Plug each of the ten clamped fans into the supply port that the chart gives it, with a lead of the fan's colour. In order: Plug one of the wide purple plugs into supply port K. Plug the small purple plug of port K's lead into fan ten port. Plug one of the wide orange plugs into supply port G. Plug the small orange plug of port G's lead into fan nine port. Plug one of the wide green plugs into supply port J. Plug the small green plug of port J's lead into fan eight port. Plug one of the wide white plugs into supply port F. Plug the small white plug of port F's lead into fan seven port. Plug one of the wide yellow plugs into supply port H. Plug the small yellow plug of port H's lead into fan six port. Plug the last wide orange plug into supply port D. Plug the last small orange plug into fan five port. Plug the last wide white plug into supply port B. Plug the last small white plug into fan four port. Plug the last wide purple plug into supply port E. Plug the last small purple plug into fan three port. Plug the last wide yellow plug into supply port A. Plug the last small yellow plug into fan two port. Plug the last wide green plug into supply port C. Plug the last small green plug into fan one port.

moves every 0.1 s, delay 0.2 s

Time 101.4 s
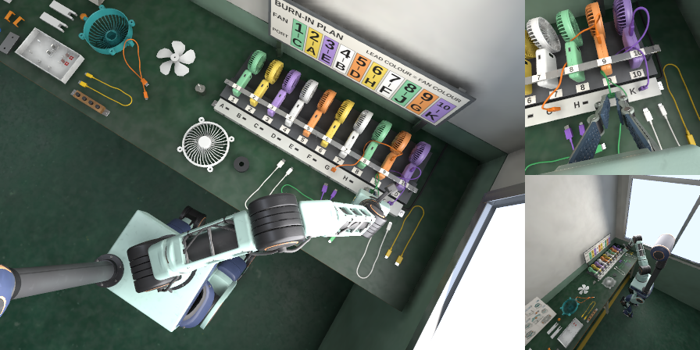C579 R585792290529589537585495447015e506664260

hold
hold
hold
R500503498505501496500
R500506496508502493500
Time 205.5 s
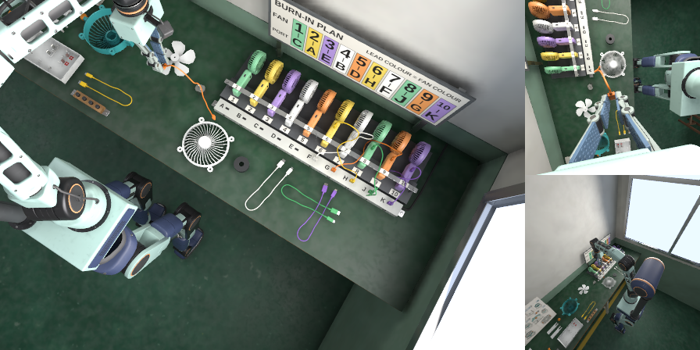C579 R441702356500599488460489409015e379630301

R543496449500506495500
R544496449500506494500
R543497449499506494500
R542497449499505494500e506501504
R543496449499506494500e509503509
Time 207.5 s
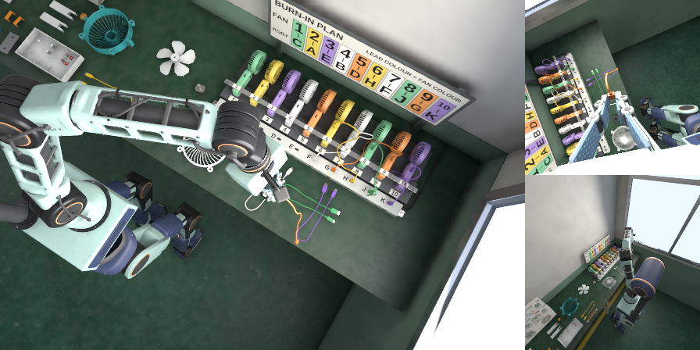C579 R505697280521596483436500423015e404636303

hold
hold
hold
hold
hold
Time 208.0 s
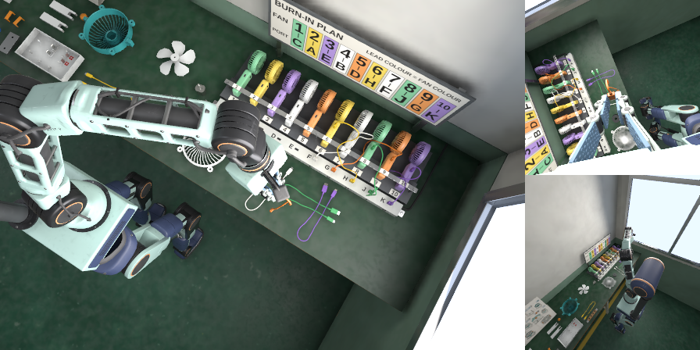C579 R505697280521596483436500423015e404636303

hold
hold
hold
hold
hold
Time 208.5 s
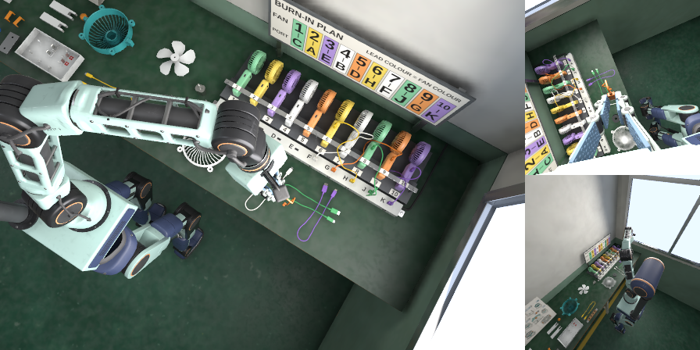C579 R505697280521596483436500423015e404636303

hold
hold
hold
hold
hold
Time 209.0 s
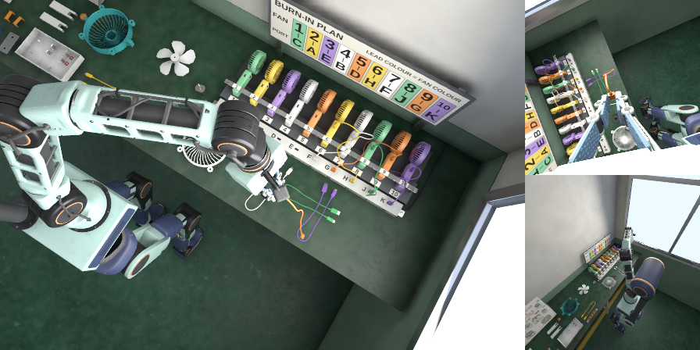C579 R505697280521596483436500423015e404636303

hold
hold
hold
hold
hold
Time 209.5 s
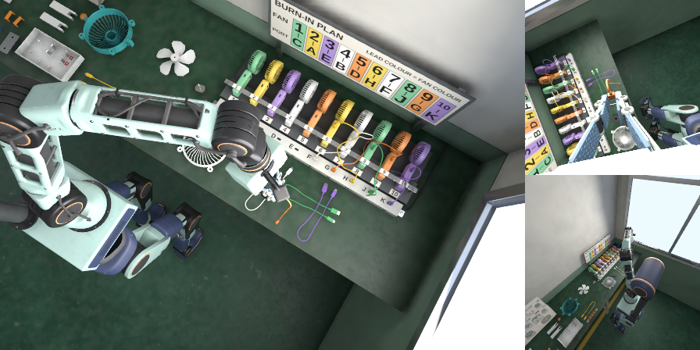C579 R505697280521596483436500423015e404636303

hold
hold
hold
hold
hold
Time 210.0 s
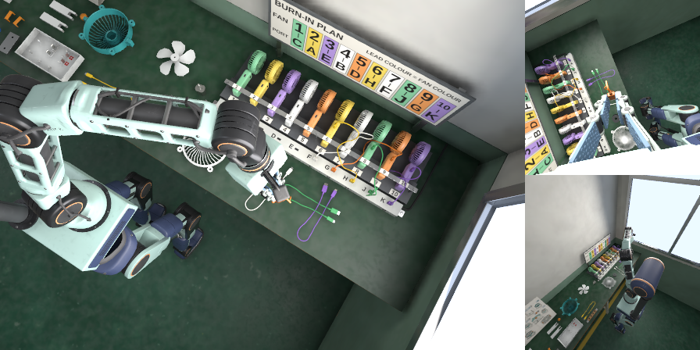C579 R505697280521596483436500423015e404636303

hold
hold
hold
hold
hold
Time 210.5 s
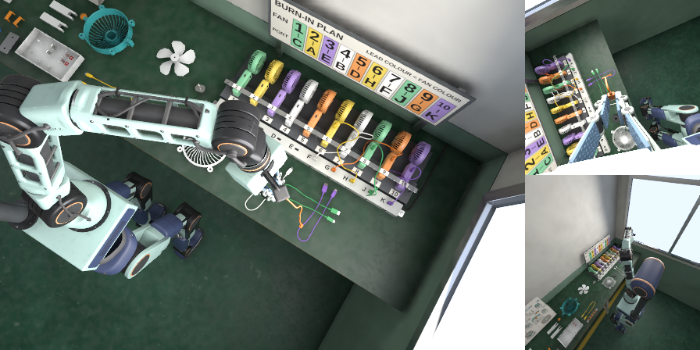C579 R505697280521596483436500423015e404636303

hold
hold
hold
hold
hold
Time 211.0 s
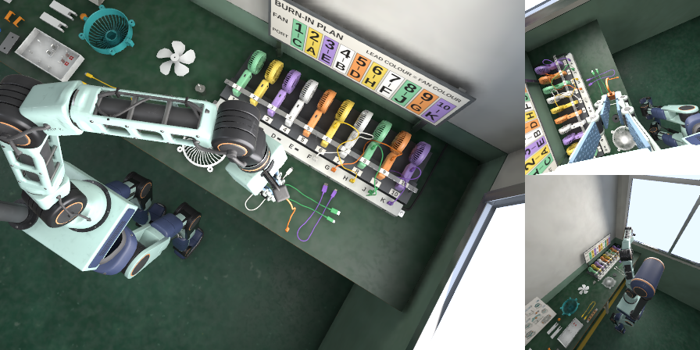C579 R505697280521596483436500423015e404636303

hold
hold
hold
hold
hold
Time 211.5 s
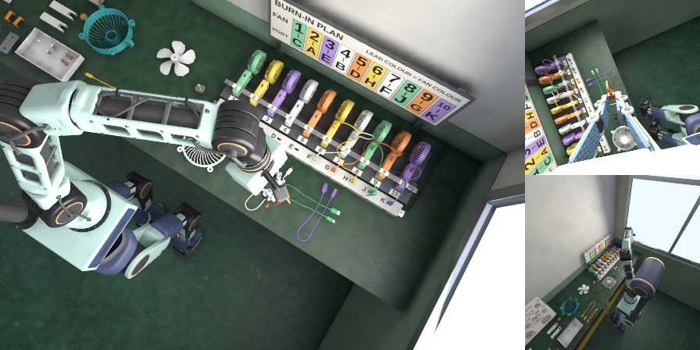C579 R505697280521596483436500423015e404636303

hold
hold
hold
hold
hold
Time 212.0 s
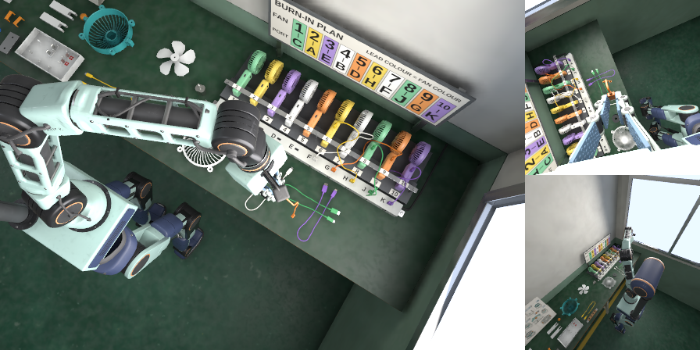C579 R505697280521596483436500423015e404636303

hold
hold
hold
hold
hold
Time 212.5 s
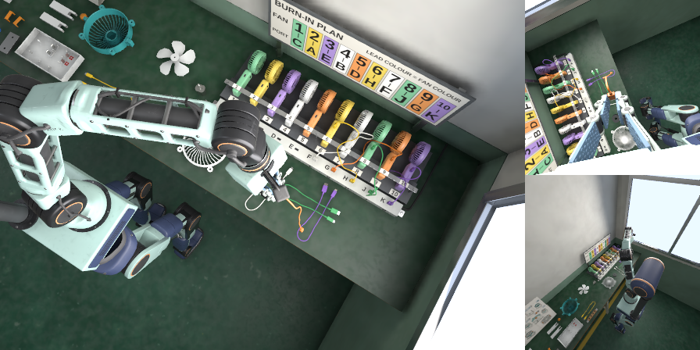C579 R505697280521596483436500423015e404636303

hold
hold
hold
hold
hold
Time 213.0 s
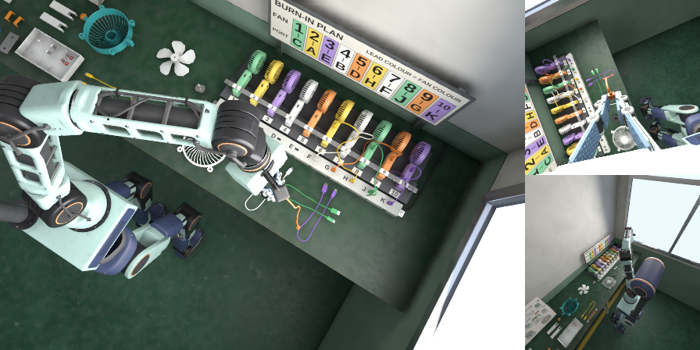C579 R505697280521596483436500423015e404636303

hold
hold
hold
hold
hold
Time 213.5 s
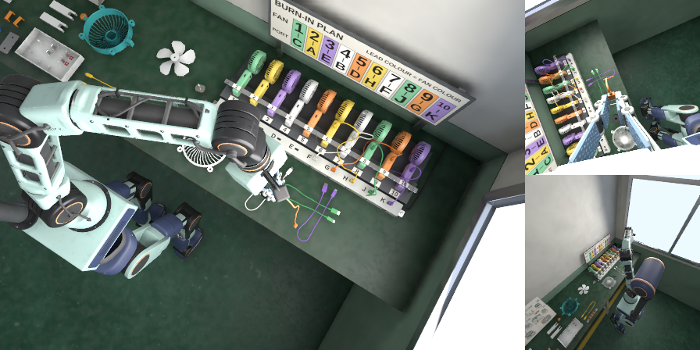C579 R505697280521596483436500423015e404636303

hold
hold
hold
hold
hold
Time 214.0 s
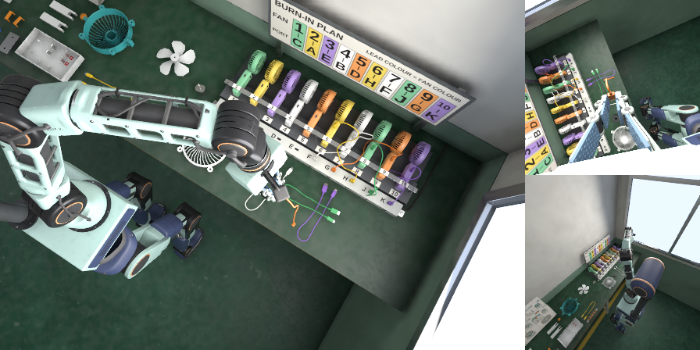C579 R505697280521596483436500423015e404636303

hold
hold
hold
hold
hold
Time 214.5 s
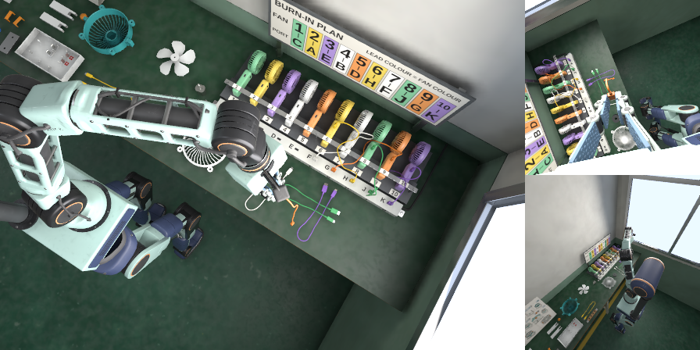C579 R505697280521596483436500423015e404636303

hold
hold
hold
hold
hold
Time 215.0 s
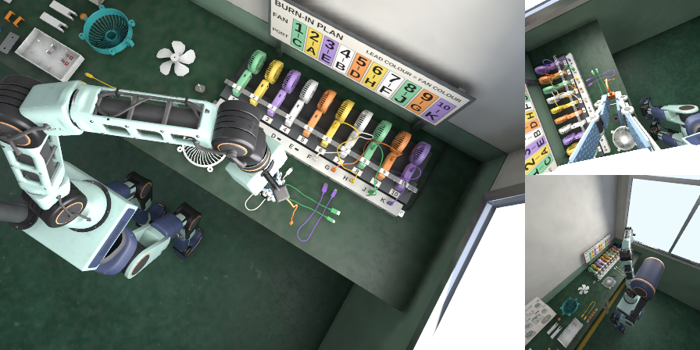C579 R505697280521596483436500423015e404636303

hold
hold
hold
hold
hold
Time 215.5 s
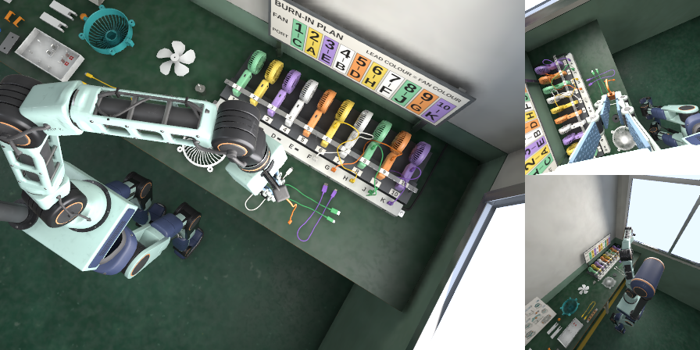C579 R505697280521596483436500423015e404636303

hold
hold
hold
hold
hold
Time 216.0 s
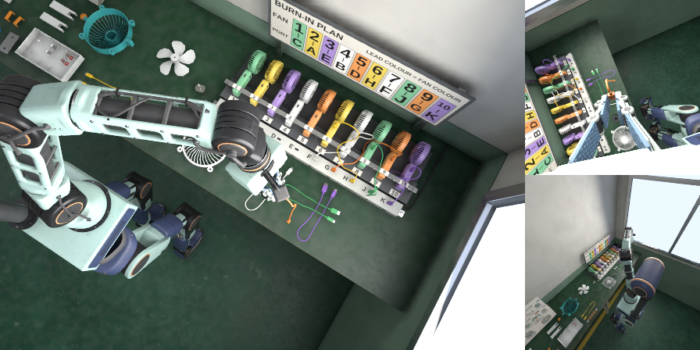C579 R505697280521596483436500423015e404636303

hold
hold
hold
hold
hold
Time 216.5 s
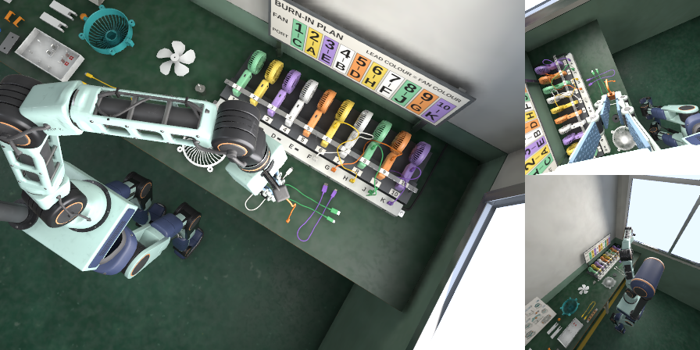C579 R505697280521596483436500423015e404636303

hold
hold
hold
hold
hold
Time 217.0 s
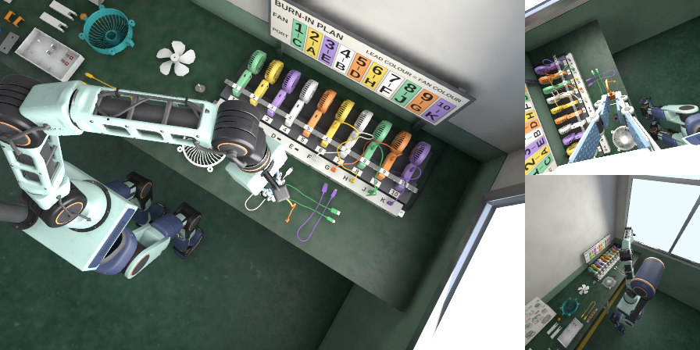C579 R505697280521596483436500423015e404636303

R497513508499500499500
R495528515498500498500
R496541513496500496500
R498549508497498495500
R496551514501489494500
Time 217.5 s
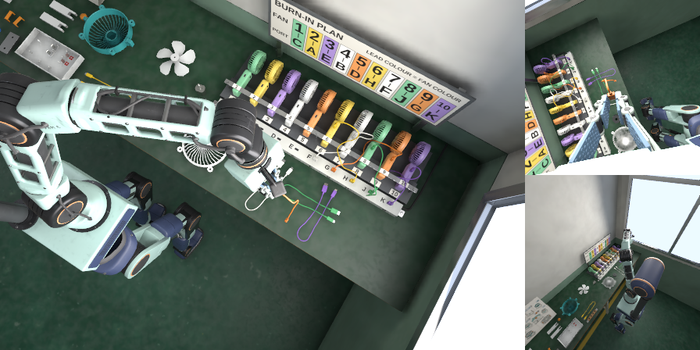C579 R504705284523595481436500423015e400635305

R493550525505479493500
R491546536509470494500
R490543542512464495500
R490539541513465497500
R491536538512467498500
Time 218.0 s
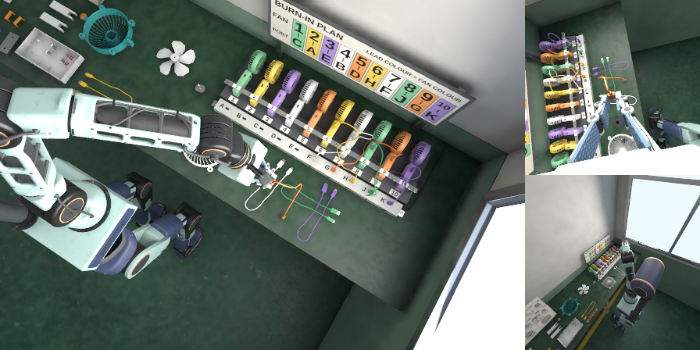C579 R500732297536593498466511407015e394632297

R494536537510467498500
R498539537508466497500
R502542536505468493500
R508542532502471489500e539519502
R511540527500474486500
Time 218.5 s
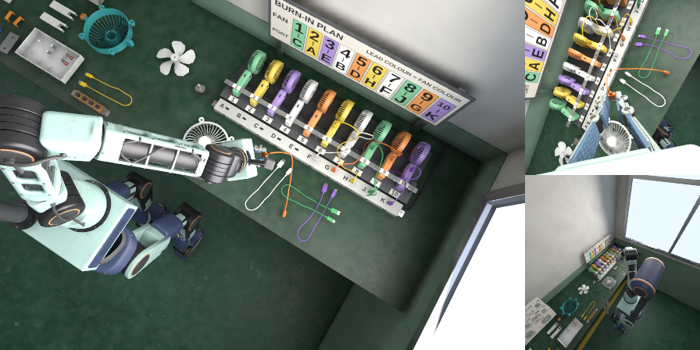C579 R497753317529589535527528408015e410637294

R515538524500477483500
R517537521500479481500
R517535519502480481500
R516534517503481483500
R515533514503484485500
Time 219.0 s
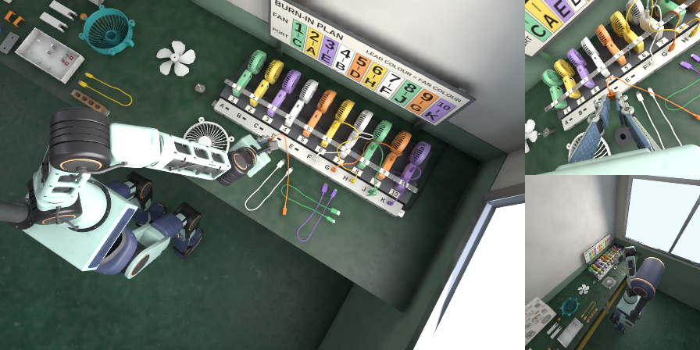C579 R503775330534580549569514429014e430649291

R511529510503489489500
R506524506502494493500
R503516502
R502510500
R501505500
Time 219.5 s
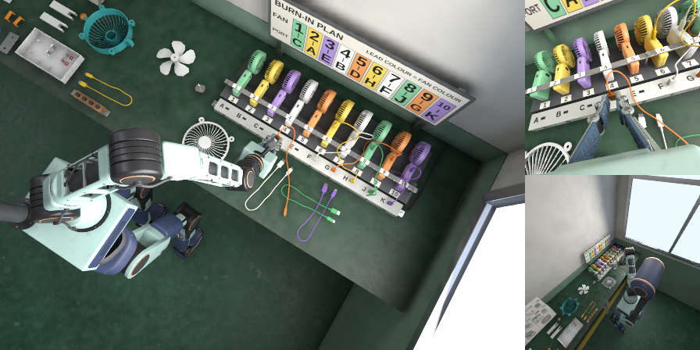C579 R508791336536571560584502446014e443663290

hold
R500501500
hold
hold
hold
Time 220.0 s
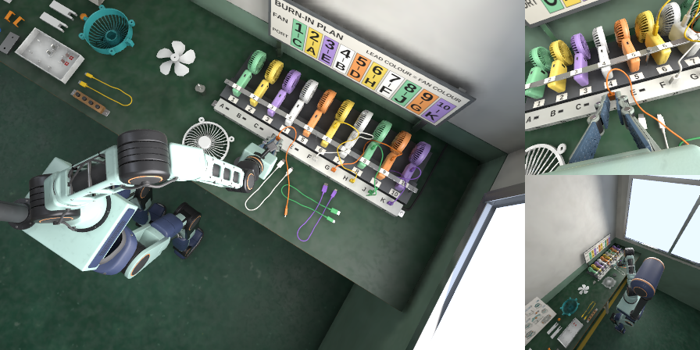C579 R508793336537571560584502446015e444664291

hold
hold
hold
hold
hold
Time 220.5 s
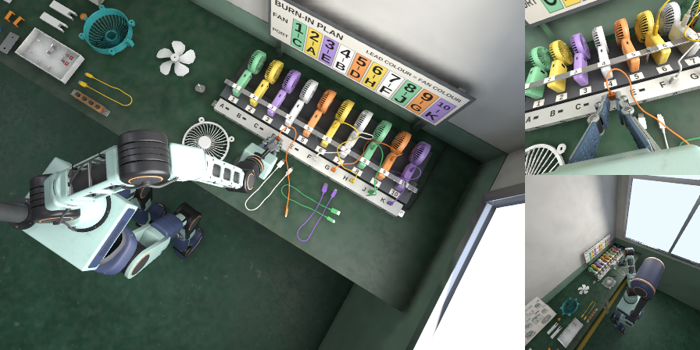C579 R508793336537571560584502446015e444664290

hold
hold
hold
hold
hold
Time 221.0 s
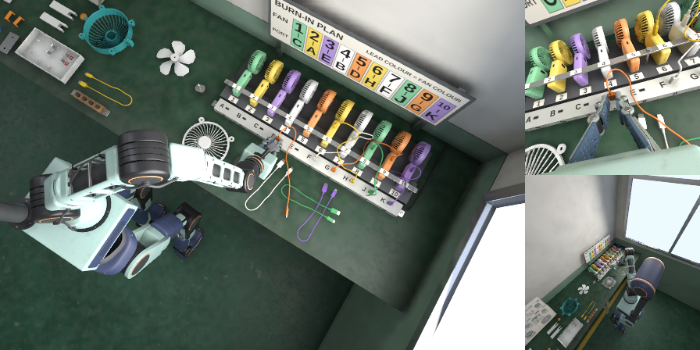C579 R508793336537571560584502446015e444664290

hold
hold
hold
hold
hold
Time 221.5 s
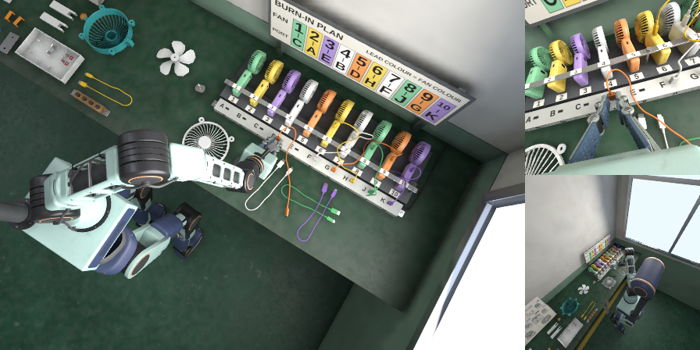C579 R508793336537571560584502446015e444664290

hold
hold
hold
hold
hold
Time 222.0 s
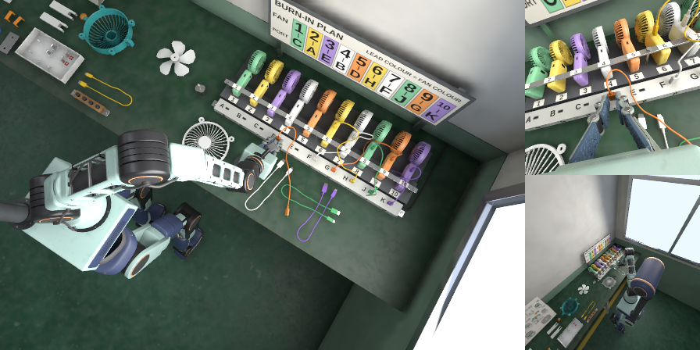C579 R508793336537571560584502446015e444664290

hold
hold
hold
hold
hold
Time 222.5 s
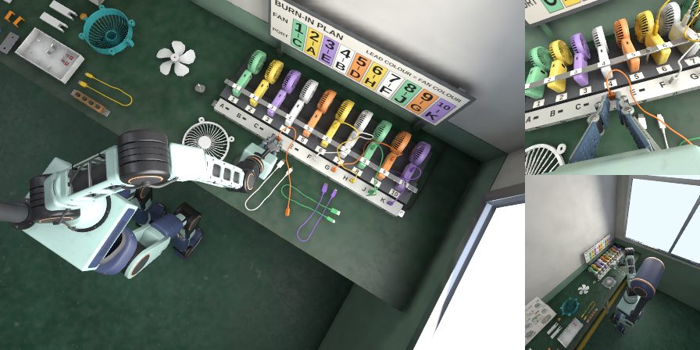C579 R508793336537571560584502446015e444664290

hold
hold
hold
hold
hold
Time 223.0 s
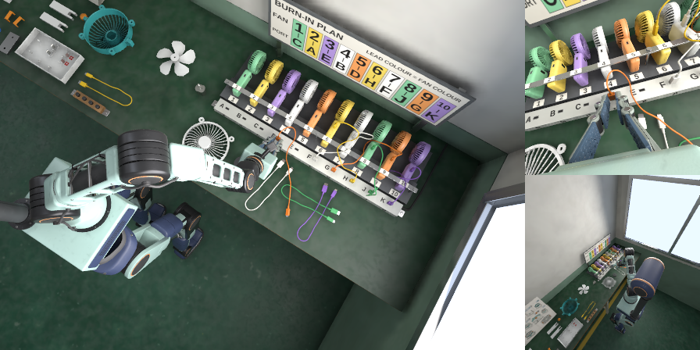C579 R508793336537571560584502446015e444664290

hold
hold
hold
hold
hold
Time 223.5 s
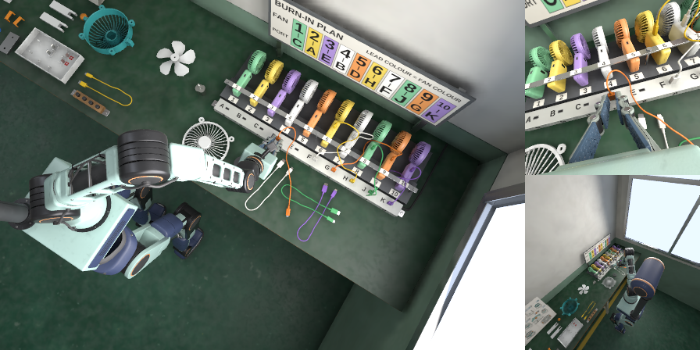C579 R508793336537571560584502446015e444664290

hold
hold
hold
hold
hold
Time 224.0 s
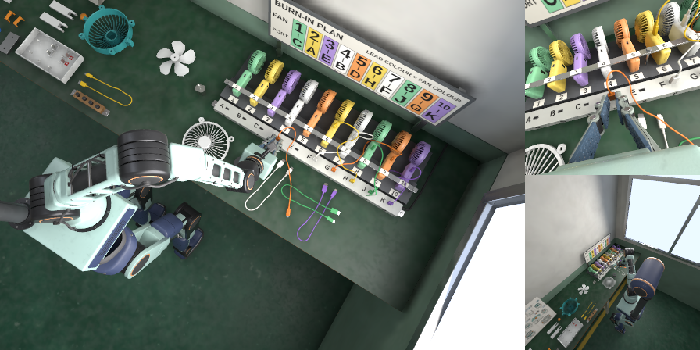C579 R508793336537571560584502446015e444664290

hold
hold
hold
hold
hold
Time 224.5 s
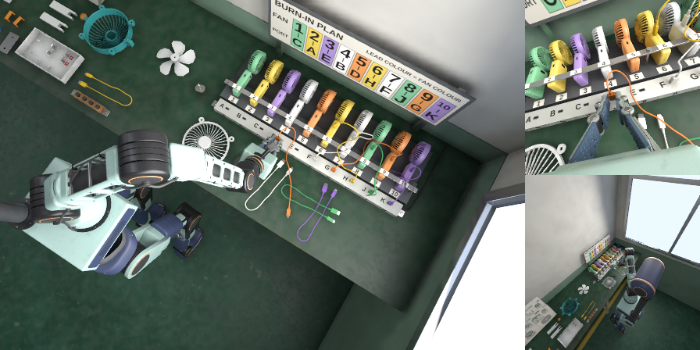C579 R508793336537571560584502446015e444664290

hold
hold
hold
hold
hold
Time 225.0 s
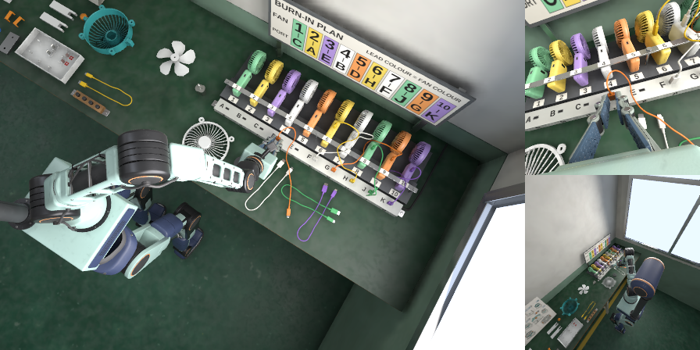C579 R508793336537571560584502446015e444664290

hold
R500502502504499497500
R501505504507499494500
R502506504505500494500
R502505503
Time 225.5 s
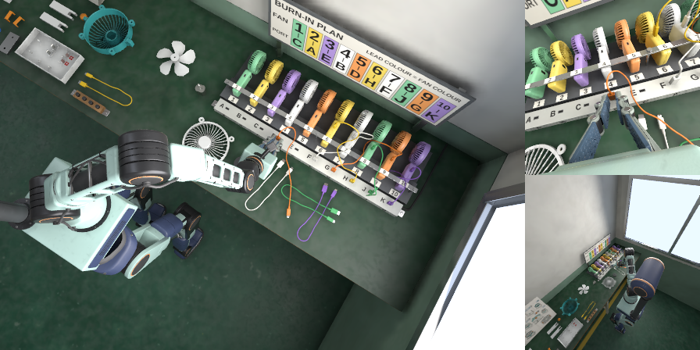C579 R508793337538568563585501447015e446667290

R500504502
R500504500
R500507500
R500510500
R500513500
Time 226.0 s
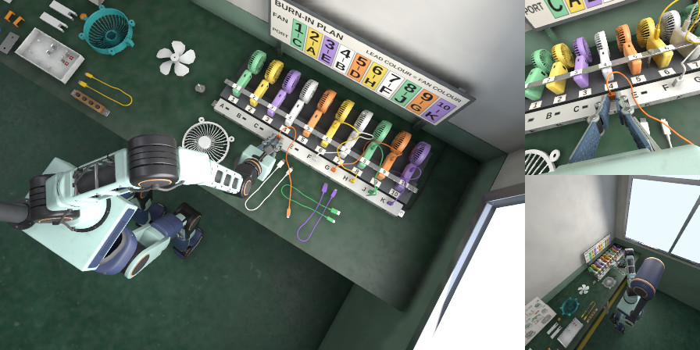C579 R509795337541564565585499447014e448669290

R500514500
R500513500
R500509500
R500504500
R500500500
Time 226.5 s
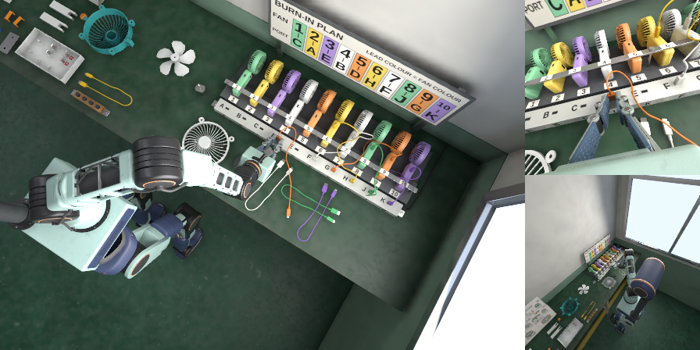C579 R509797337542562566585499447014e449671290

R500499500
hold
hold
R499499500500500500534
hold
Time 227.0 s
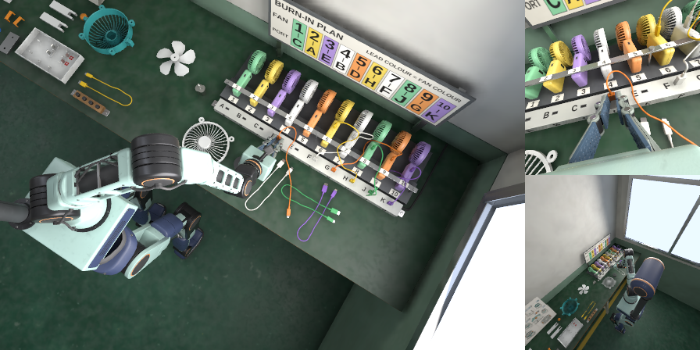C579 R509797338541564564585499447015e448670291

hold
hold
hold
hold
R498493496
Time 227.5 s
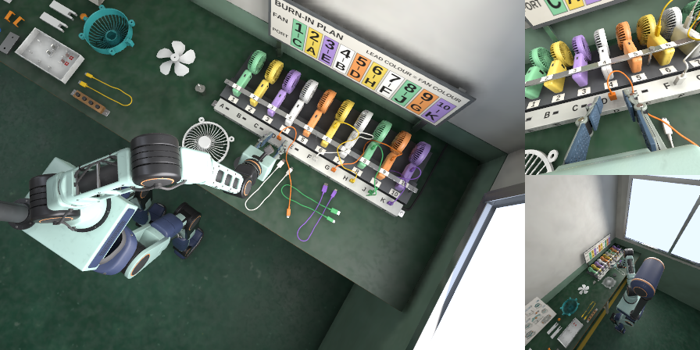C579 R509797338541564564585499447049e448670291

R494480489
R490471478499500503500
R489470465496501508500
R490478455492501513500
R491487444489501519500e483481499
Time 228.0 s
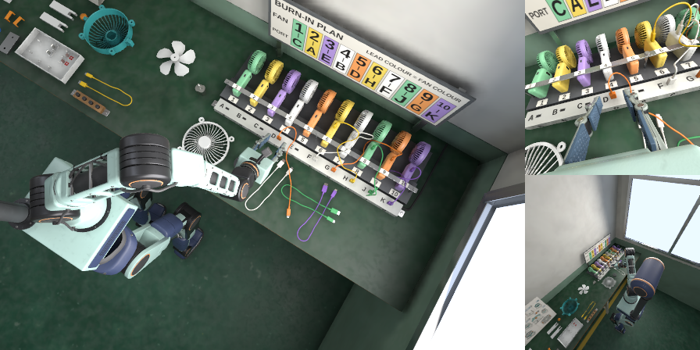C579 R506788331539566563584501446049e441659286

R494495442486499522500e494495511
R497498442480496524500e503506522
R499500448475493524500e511518531
R503500458469489523500e516528541
R507501470466485520500e517537548
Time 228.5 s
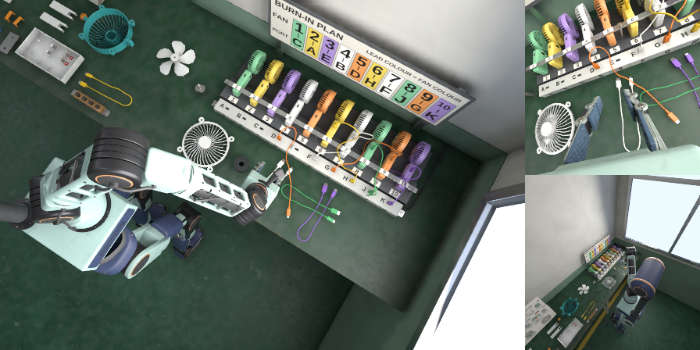C579 R502782302510590543582517446049e438657293

R511501481463483515500e515544553
R512502488462483512500e509548553
R513501490461483510500e506554552
R514501491461484508500
R515500491460484506500
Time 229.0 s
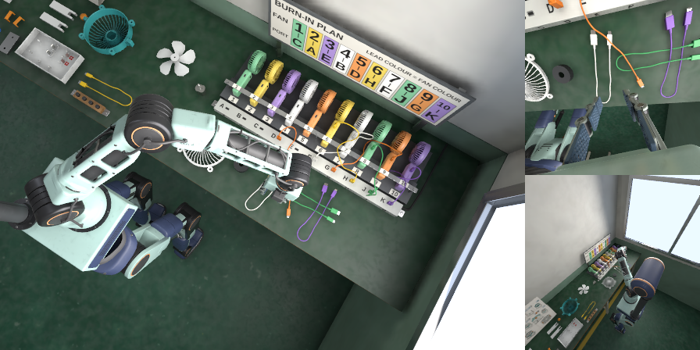C579 R507782289477595480591513460049e445680318

R514503492462485504500
R513512493468488502500
R512520495475491501500
R509522497485495501500
R504519499
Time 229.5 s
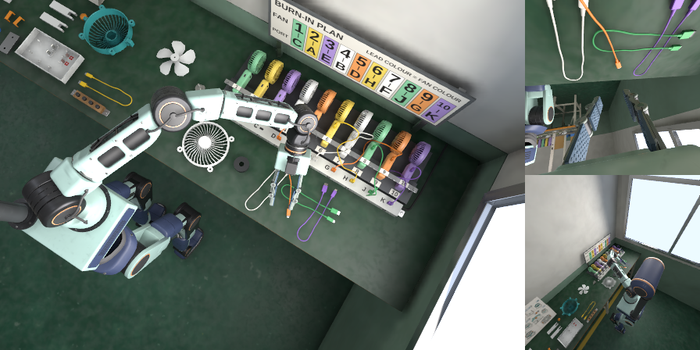C579 R514785284482561423598501479049e446712332

R502512499
R501507500
hold
hold
hold
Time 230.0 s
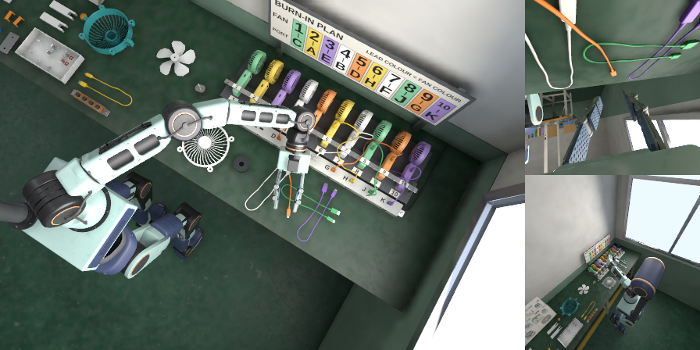C579 R516792283484554417598500481049e447720330

hold
hold
R505510498500497500481
R510520497501495499500
R508524497
R505521499501498500500
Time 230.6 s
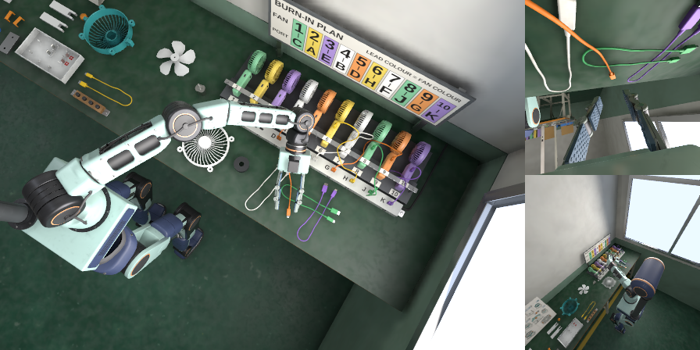C579 R518796283488554417599500485042e447722329

R502517499
R501511500
R500507500
hold
R500501500
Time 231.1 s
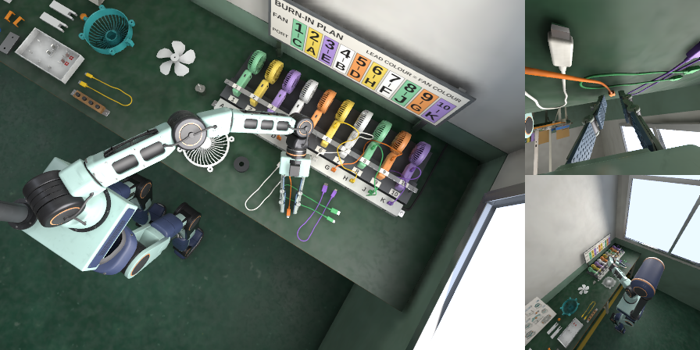C579 R520804282489555417599500487030e449729326

hold
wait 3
R500500500500500500470
hold
hold
hold
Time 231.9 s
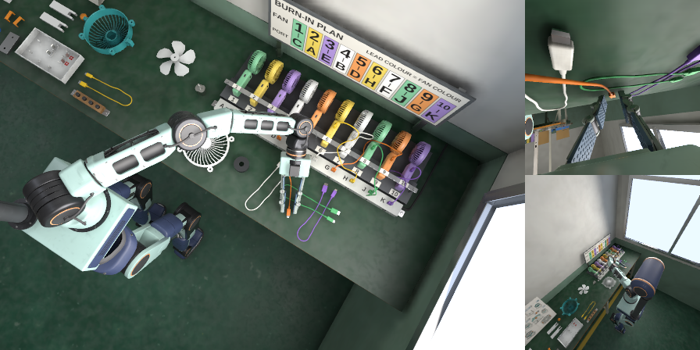C579 R520804283489555417599500487021e449729326

hold
hold
hold
hold
R500492500
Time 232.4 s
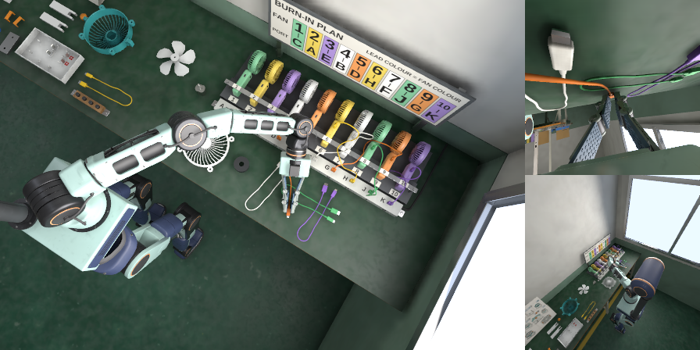C579 R520804282489555417599500487011e449729326

R501478499
R501463502501502499500
R498455507504506499500
R494452516508512499500e503469494
R490452526513519497500e508470483
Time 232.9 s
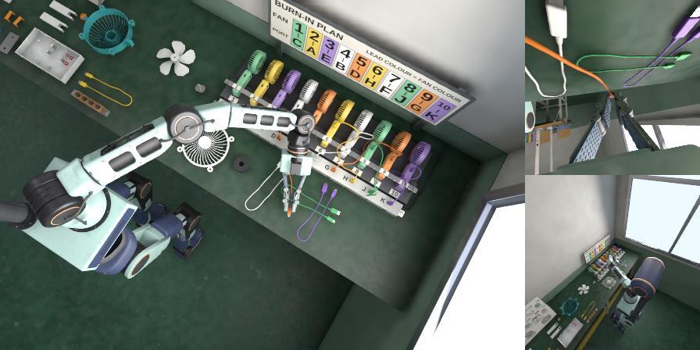C579 R520790284487557419599499483011e448717328

R487454535517524495500e510471477
R485453541520528492500
R484452544520530490500
R484455544519530488500
R485455545517531486500
